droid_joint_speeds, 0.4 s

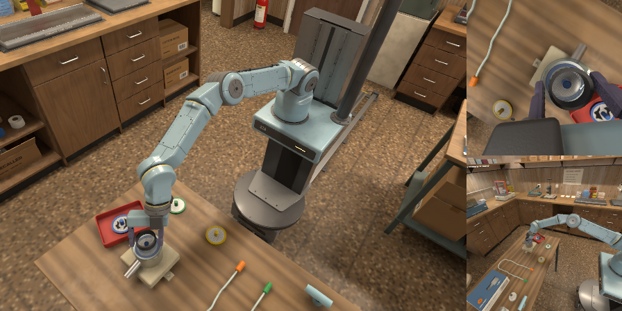R joints 13 72 30 47 -22 50 -59, 832 28 928, 38 34 -86, 68 -73 1, 64. Torso joints 580. Base. Camera 1064 380 1706, -58 -37 -72, -61 79 9

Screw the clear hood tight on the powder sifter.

[-0.02, 0.34, 0.37, -0.76, -0.46, 0.99, -1.17, 0.69, 0.004, 0.000, 0.000, 0.000]
